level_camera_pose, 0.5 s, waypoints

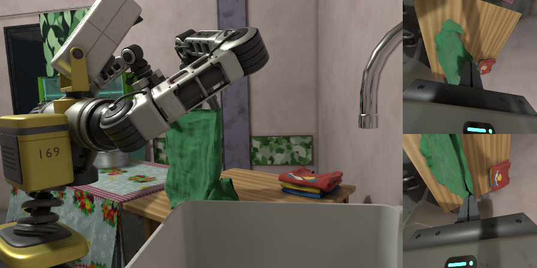R 39 38 1026, 34 90 29, 63 -44 64, 1. L -144 35 1206, 44 88 16, 63 -43 64, 2. Base. Camera 400, -1 12 99, 100 5 0
R510509507534590529563456564001 L464509552544588516563457564002 B500500500

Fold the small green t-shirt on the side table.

R520521517533589531562455564000 L474521562545588517563455563000
